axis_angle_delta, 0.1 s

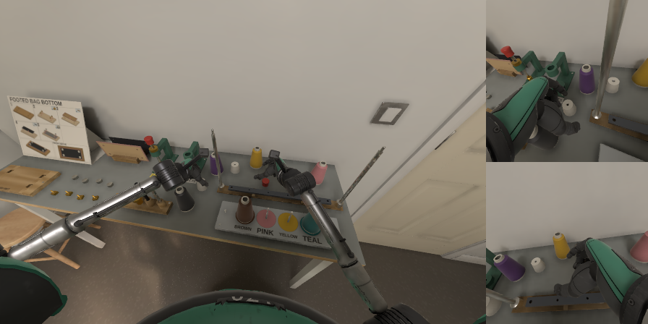R 526 -35 118, 30 65 -70, 91 -41 1, 43, tips 15 7 124, 15 86 125, 6 44 75, -10 40 66, -21 39 59. L 481 193 113, 23 -33 -92, -84 -55 -2, 43, tips 16 -7 125, 15 -87 126, 6 -43 74, -10 -41 66, -21 -39 59. Base. Head 4 44. Camera 89 6 595, 71 5 -71, 7 -100 0

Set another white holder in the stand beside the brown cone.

right position: 3.3 3.8 -1.2; rotation: -0.66 0.49 0.56 0.8; gripper: 4.3; thumb: 0.0 0.0 0.0; index: 0.0 0.0 0.0; middle: 0.0 0.0 0.0; ring: 0.0 0.0 0.0; little: 0.0 0.1 -0.1
left position: 2.1 2.3 -1.7; rotation: 0.76 0.57 -0.30 6.8; gripper: 4.3; thumb: 0.0 0.0 0.0; index: 0.0 0.1 0.0; middle: 0.0 0.0 0.0; ring: 0.0 0.0 0.0; little: 0.1 0.0 0.0
base: 0.0 0.0 0.0
